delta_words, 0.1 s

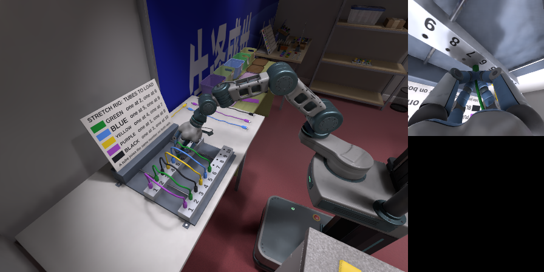R -107 626 614, -48 87 -14, -40 -35 -85, 1, tips 0 -9 157, 9 0 157, 0 11 159, -13 0 159. Base. Camera 1515, 1 66 75, 100 -1 0

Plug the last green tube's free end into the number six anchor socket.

R down 15 away 1 tipright 1 close 1t500508496i489500494m500484491r516500491 B500500500
